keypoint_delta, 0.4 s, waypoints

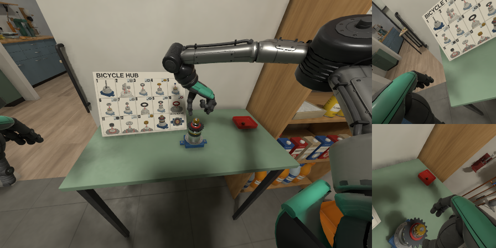R 68 261 427, 1 100 0, 95 -1 32, 56, tips 14 11 124, 24 81 126, 6 83 125, -10 41 61, -22 40 56. L -353 251 177, 0 100 0, 41 0 -91, 96, tips 15 12 123, 21 -106 124, 4 -106 125, -13 -107 122, -28 -104 102. Base. Camera 445, 4 61 79, 100 -6 0

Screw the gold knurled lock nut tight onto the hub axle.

R569454475507499476492500525t501498500i500503500m500502500r500500503l500500503 L500500500501500499501499499 B500500500
